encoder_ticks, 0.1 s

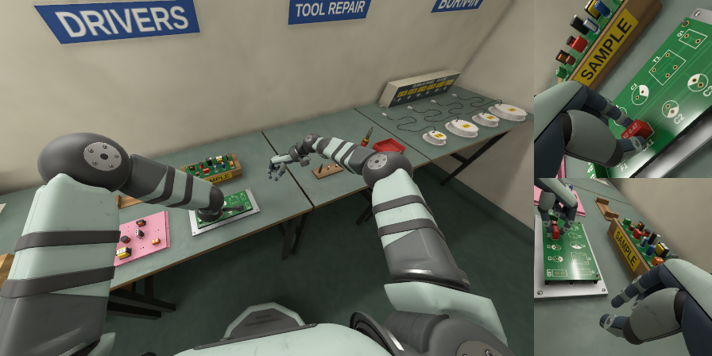R joints 98 22 39 51 -14 -58 -54, 599 -108 107, -32 30 -90, 48 87 12, 4, tips 13 27 104, 13 51 106, 6 37 62, -9 34 55. L joints 119 3 33 110 46 22 27, 507 123 45, 0 0 -100, -96 -29 0, 4, tips 13 -27 104, 14 -51 105, 5 -38 53, -9 -36 47. Torso joints 720. Base. Camera 133 -12 650, 65 -9 -76, -14 -99 0
3160,2297,2490,2628,1885,1392,1432,4,13,27,104,13,51,106,6,37,62,-9,34,55,3398,2077,2421,3304,2574,2302,2357,4,13,-27,104,14,-51,105,5,-38,53,-9,-36,47,720,0,0,2048

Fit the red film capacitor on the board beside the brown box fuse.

3161,2297,2489,2629,1885,1392,1432,4,13,27,104,13,52,106,6,36,62,-9,34,55,3401,2079,2421,3305,2574,2300,2356,9,13,-22,104,14,-56,105,5,-37,54,-9,-36,48,720,0,0,2048
